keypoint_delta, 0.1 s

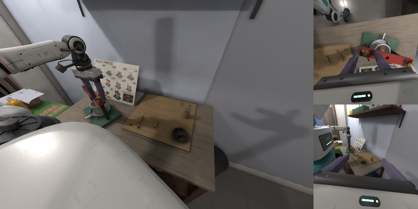R 424 142 -62, -55 19 81, 83 6 55, 128. L -321 352 459, 0 100 0, -94 0 35, 62. Base. Head 43 41. Camera 552, 0 66 75, 100 0 0

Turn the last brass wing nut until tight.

L500500500497500490502500509 B500500500 E500500
